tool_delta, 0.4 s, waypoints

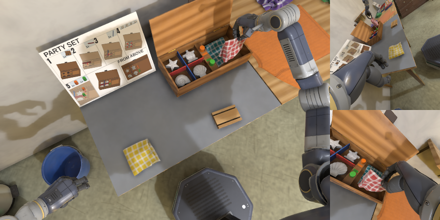R 307 745 579, 1 100 -2, -48 2 88, 0, tips 16 43 122, 23 58 124, 6 58 125, -10 43 56, -22 42 51. L -310 773 -37, 9 99 10, -69 13 -71, 29, tips 14 -25 124, 24 -69 125, 7 -69 125, -10 -40 66, -21 -39 59. Base. Camera 946, -1 95 32, 100 1 0

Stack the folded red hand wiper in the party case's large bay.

R500507559515500500500t500508497i500496499m499495498r500500500l501499500 L500500500500500500501t500500500i500500500m500501500r500500500l500500500 B500500500
